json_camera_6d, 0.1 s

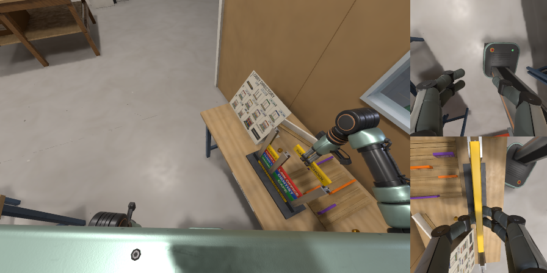R 416 93 647, -4 59 81, -92 29 -26, 6, tips 0 -12 145, 12 11 146, -12 11 146. L -250 359 603, -3 55 83, 100 7 -1, 49, tips 0 34 146, 12 -32 146, -12 -32 146. Base. Camera 942, 0 -55 -83
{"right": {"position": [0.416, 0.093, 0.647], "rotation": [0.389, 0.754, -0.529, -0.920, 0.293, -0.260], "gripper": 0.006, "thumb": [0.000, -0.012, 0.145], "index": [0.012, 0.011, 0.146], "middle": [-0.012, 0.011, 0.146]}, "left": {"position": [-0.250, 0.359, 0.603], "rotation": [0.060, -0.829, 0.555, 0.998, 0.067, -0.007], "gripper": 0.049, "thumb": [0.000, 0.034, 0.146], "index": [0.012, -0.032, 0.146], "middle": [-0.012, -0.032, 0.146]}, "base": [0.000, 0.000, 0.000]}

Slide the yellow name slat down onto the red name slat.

{"right": {"position": [0.416, 0.096, 0.651], "rotation": [0.389, 0.754, -0.529, -0.920, 0.294, -0.258], "gripper": 0.000, "thumb": [0.000, 0.011, 0.134], "index": [0.012, -0.008, 0.136], "middle": [-0.012, -0.008, 0.136]}, "left": {"position": [-0.251, 0.359, 0.604], "rotation": [0.060, -0.829, 0.555, 0.998, 0.067, -0.008], "gripper": 0.050, "thumb": [0.000, 0.034, 0.146], "index": [0.012, -0.033, 0.147], "middle": [-0.012, -0.033, 0.147]}, "base": [0.000, 0.000, 0.000]}
